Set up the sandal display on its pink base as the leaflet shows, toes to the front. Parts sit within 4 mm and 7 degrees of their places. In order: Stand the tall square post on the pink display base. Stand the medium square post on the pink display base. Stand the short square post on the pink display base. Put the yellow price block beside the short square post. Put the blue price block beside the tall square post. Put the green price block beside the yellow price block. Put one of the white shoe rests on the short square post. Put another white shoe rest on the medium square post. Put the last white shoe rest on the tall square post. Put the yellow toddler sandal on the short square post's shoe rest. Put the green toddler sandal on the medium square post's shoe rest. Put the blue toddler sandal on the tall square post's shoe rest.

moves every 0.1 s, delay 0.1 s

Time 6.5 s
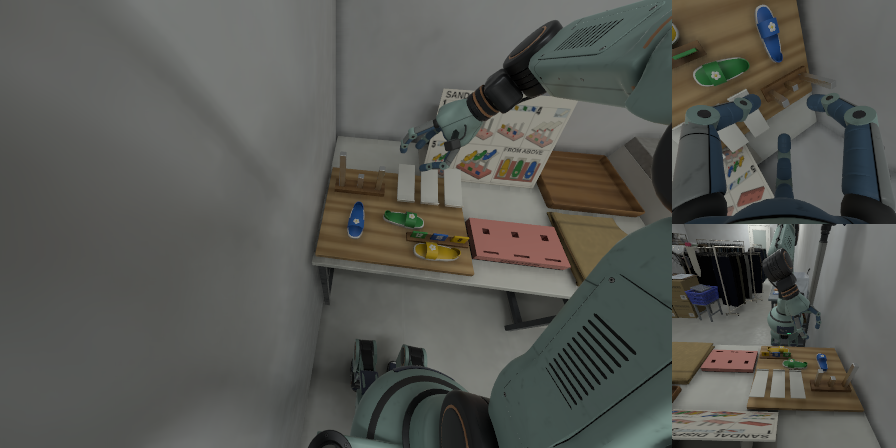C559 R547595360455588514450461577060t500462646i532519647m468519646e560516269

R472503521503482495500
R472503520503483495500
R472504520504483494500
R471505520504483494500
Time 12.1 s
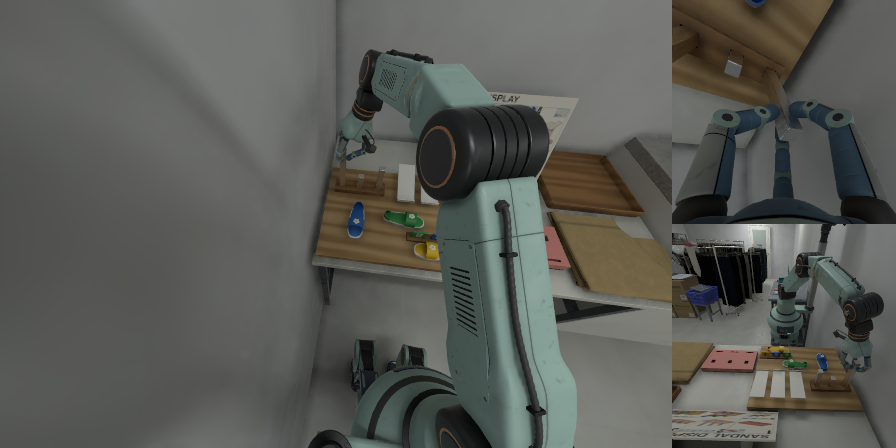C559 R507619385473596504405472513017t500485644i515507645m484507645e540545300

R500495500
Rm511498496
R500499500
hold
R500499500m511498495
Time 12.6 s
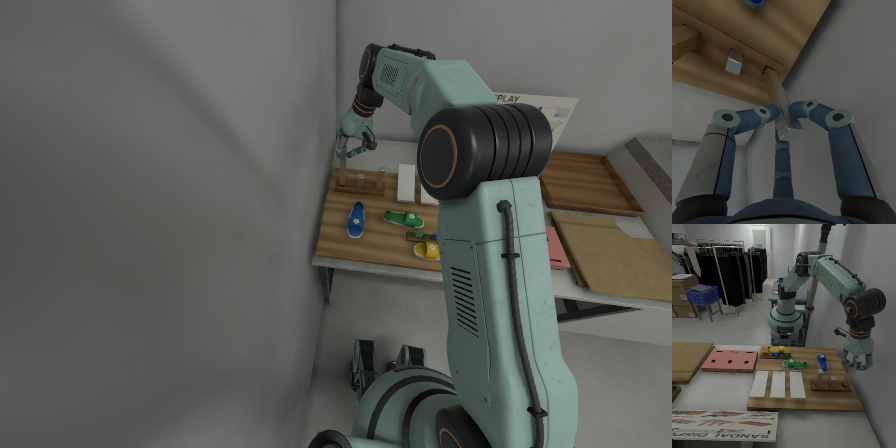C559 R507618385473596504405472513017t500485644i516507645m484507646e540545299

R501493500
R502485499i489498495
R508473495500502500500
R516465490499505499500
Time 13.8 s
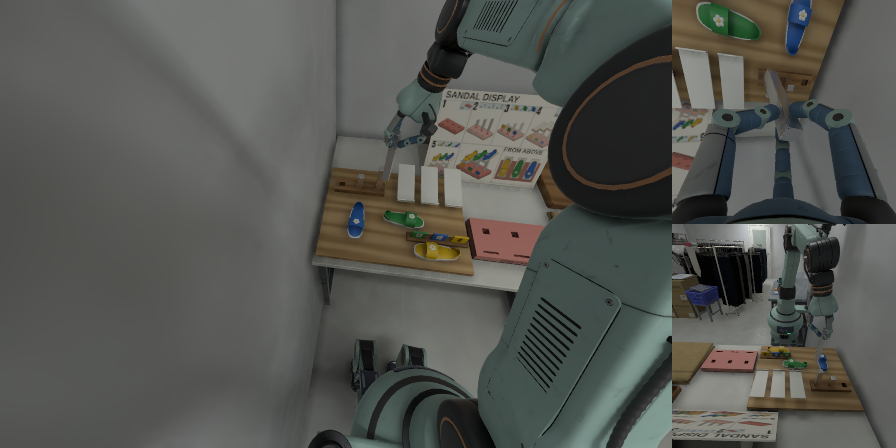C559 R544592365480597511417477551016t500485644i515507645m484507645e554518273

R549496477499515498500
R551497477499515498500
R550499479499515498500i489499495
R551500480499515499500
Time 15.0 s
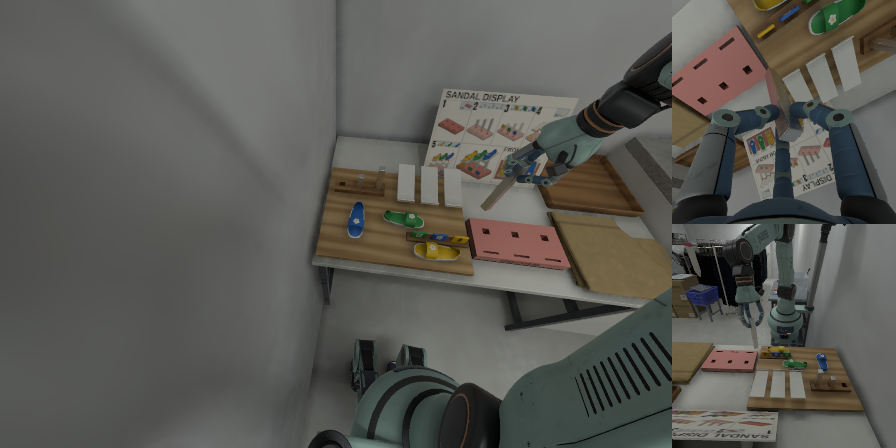C559 R612596339493597521468478592017t500485644i515507645m484507646e568512258

R553510486501516499500
R553511487502515500500
R552513488502515500500t500501500
R552514489502515500500
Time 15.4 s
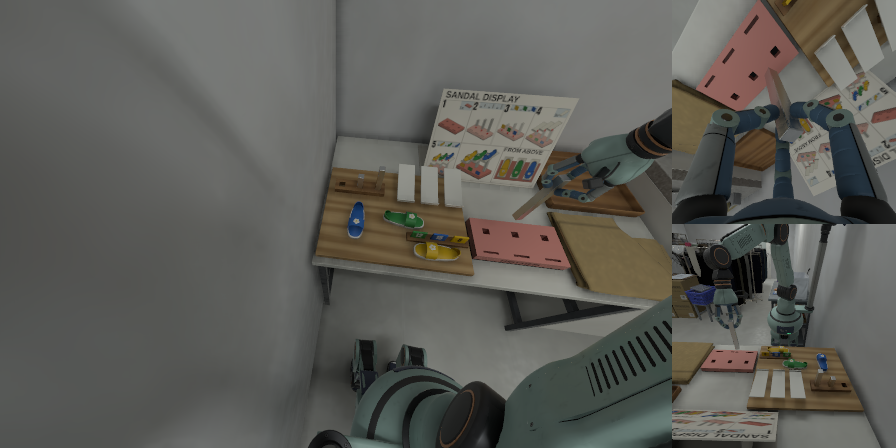C559 R635601334498597525490475596017t500485644i515507645m484507646e577515260

R551516491502514500500
R551518492502513500500m512499495
R548520493502511500500
R543522495502508500500
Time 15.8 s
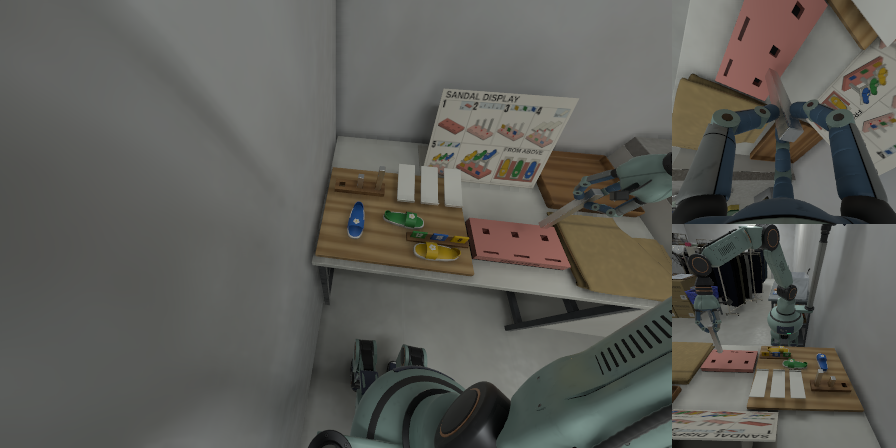C559 R657608330502596527509473596017t500485644i515507645m484507646e590522264

R531522497
R516520498500501499500
R506516499500501499500
R501512500m512498495
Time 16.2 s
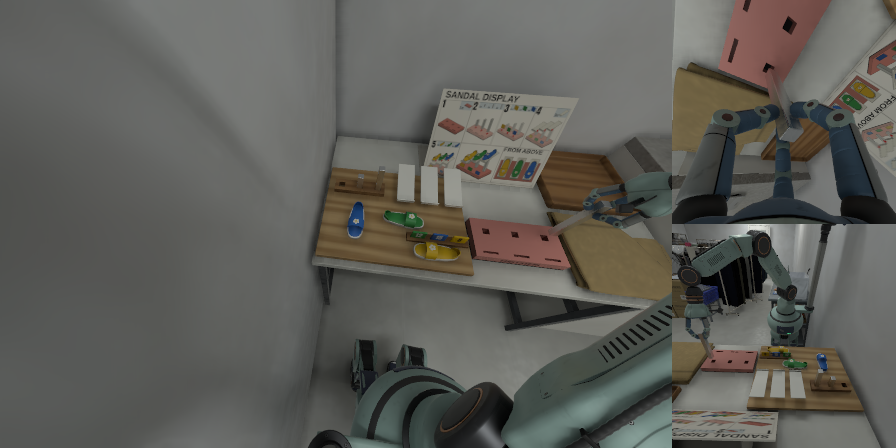C559 R666617329503596528513472595017t500485644i515507645m484507646e597528266

hold
R499502500
hold
R500500500
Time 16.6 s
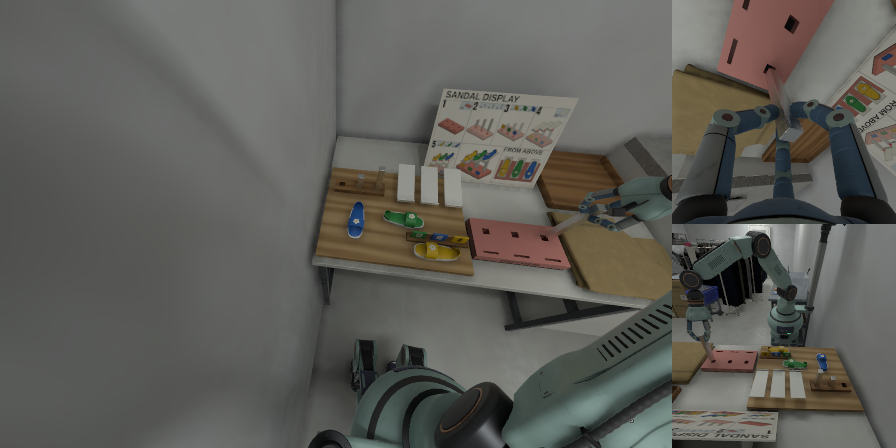C559 R666619329504596528513472595017t500485644i515507645m484507646e598528266

hold
hold
hold
R499504502499500499500
R498509503498499499500
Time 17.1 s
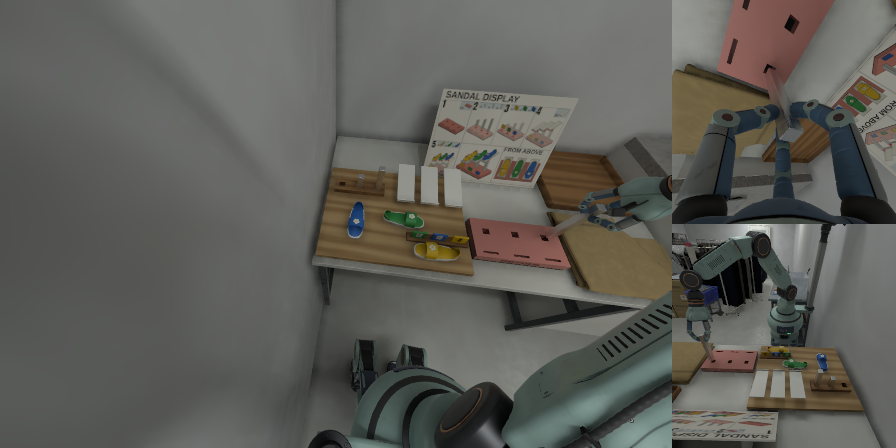C559 R666620330504596528513472595017t500485644i515507645m484507646e598528267

R498509502
R500507501499500500500
R500508500
R500509500
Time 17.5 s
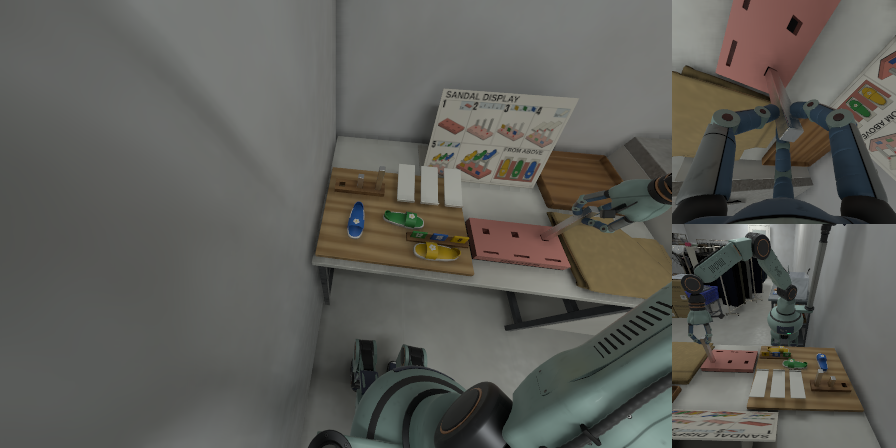C559 R666624330504597526512474596017t500485644i515507645m484507646e598530268

R500510500i488498495
R500511500
R500510500
R500508500
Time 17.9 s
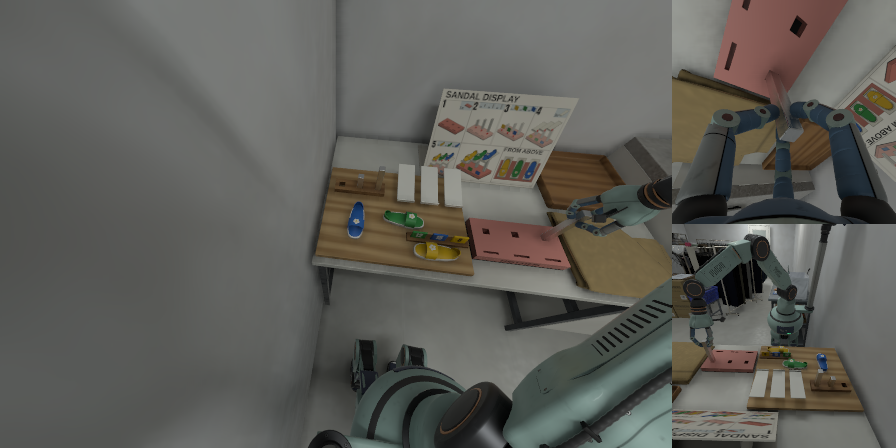C559 R666628330504597526512474596017t500485644i515507645m484507646e600531269

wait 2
R500502500i491499497m509498496
Rt500501500i497499499m503500499
Rt500499500i501500500m499501500
R500501500t500496500i503502500m497502500
Rt500494500i504503500m496502500
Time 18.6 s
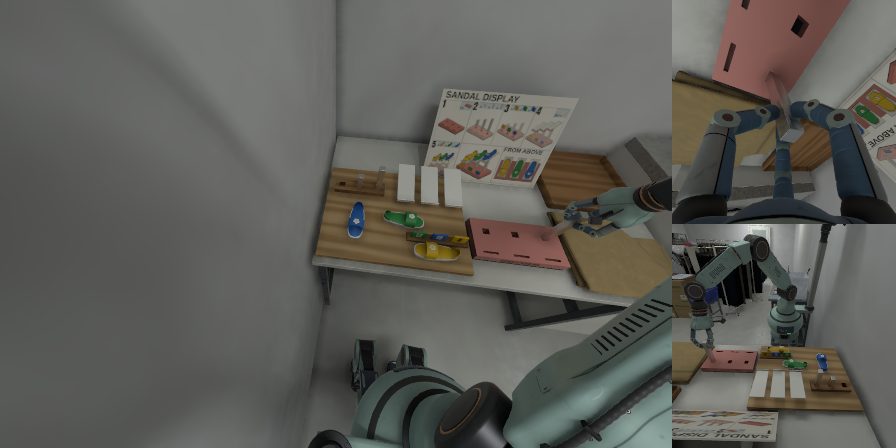C559 R666629330504596526512474596019t500485644i517508646m483508646e600532269

R500499500t500486501i512508500m488508500
R499493499t500486502i510507501m490507501
R499486498
R497477498
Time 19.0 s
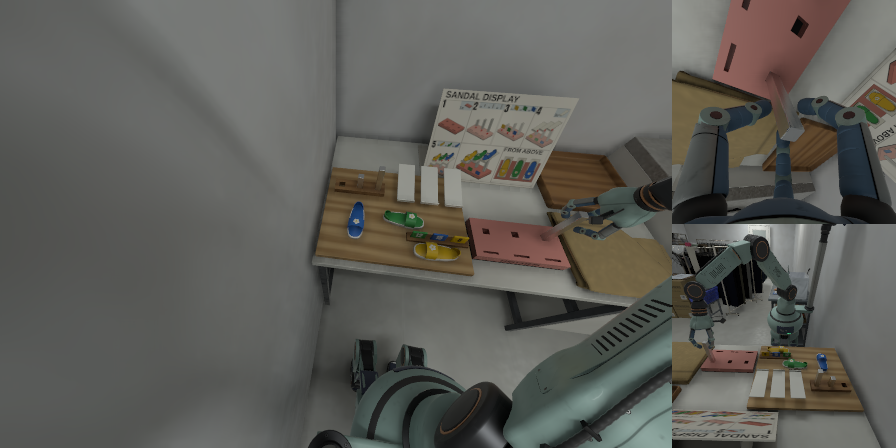C559 R666627330504597526512474596044t500471645i527515646m473514646e599530268

R492470499500500499500t500498501m499501500
R478470503501500497500m499501500
R464473509503500495500
R454477513505501492500t500499500
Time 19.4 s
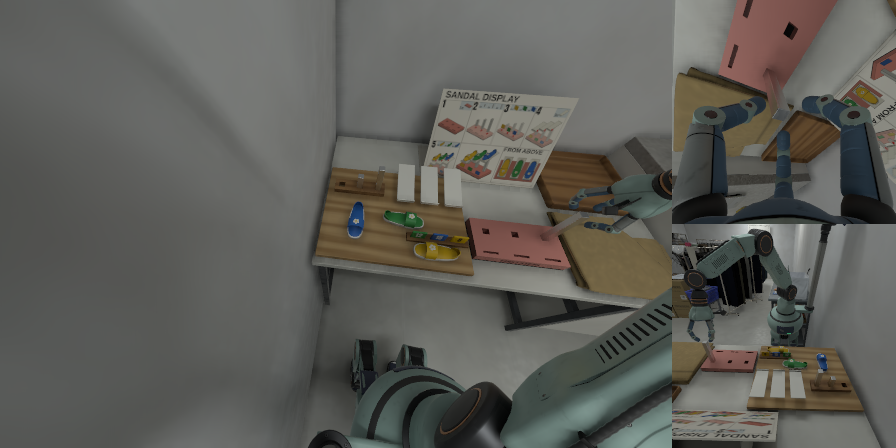C559 R659615331507596527512472595049t500468647i528516646m471516646e588522264

R450484515507501490500
R449489516508501491500
R448492516509501492500
R448495516509500494500
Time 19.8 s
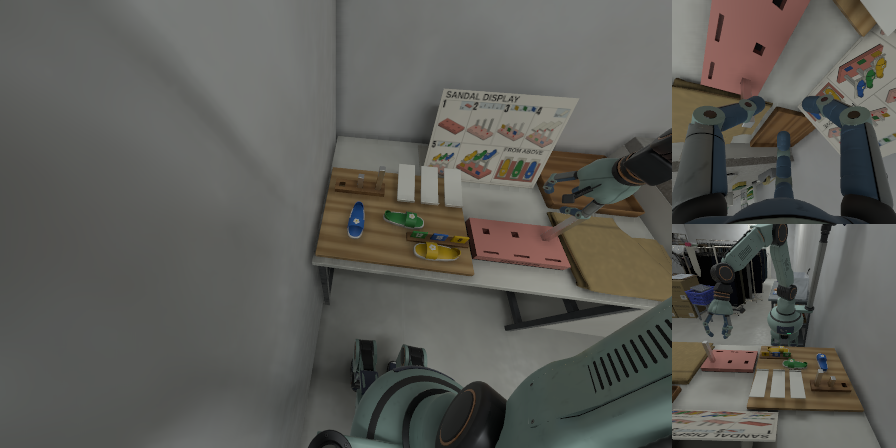C559 R638609338521590538509460591050t500467647i528516646m471516646e570512257

R448497517509500497500
R449499518508499500500
R449500518507499502500
R448501519506498504500
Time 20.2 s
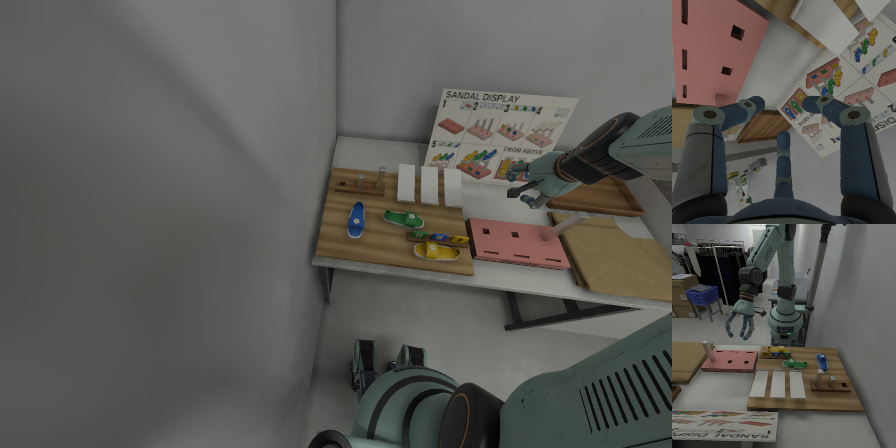C559 R615608345525584549506448585050t500467647i528516646m471516646e561508252

R448501519504498505500
R450502519501498507500
R449503520499498508500
R449504520497498508500
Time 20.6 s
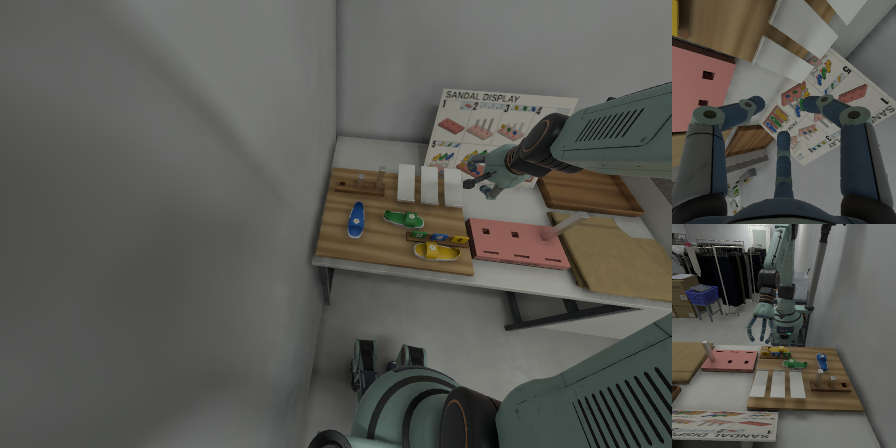C559 R592608354517583553509445583050t500467647i528516646m471516646e558508253

R449505520495498508500
R449506520492498507500
R449507521491498506500
R449508522490499505500
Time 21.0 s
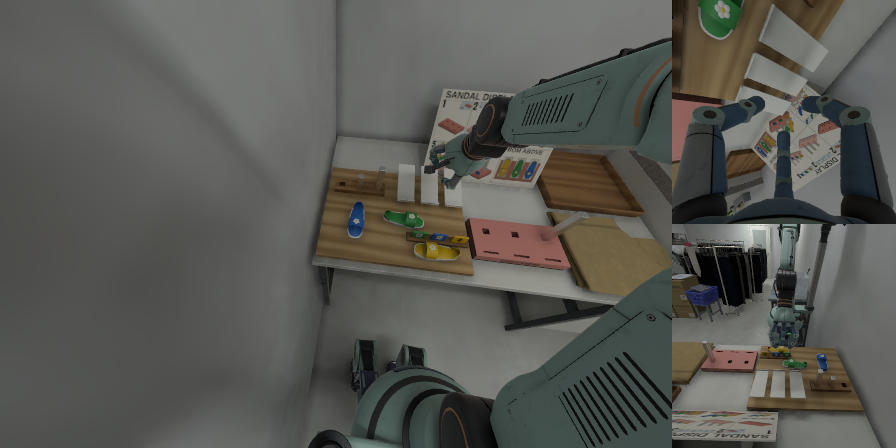C559 R570610362507589545512454588050t500467647i528516646m471516646e556512262

R450510521489500503500
R451513521490500502500
R453515521492500501500
R461517518495500500500
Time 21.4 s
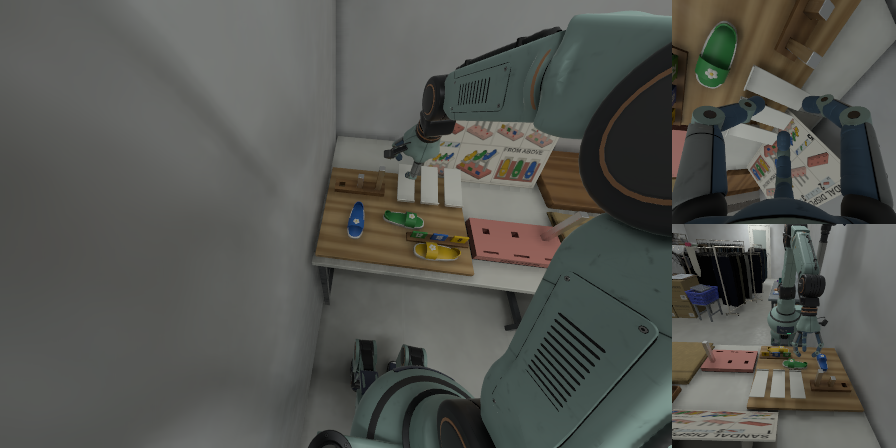C559 R548615371504595531514469594050t500467647i528516646m471516646e550520276

R471518514497499500500
R485517509
R496514506
R501507503
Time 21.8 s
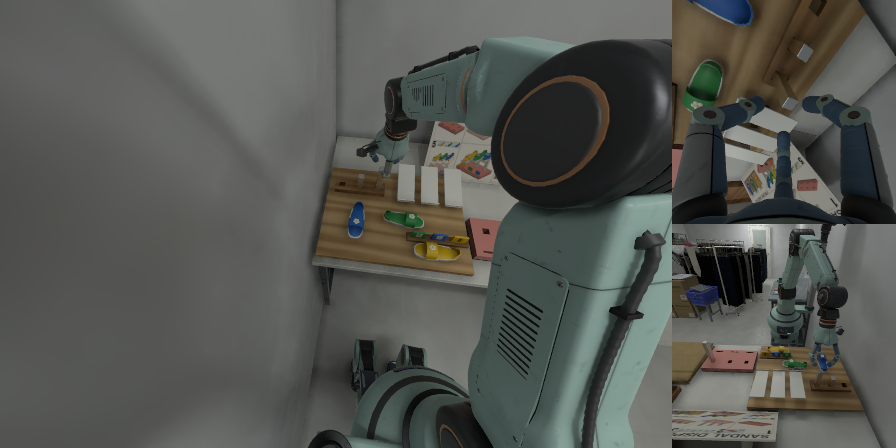C559 R537623377504596527513473595050t500467647i528516646m471516646e547526283

R501503500
hold
R500500500
hold
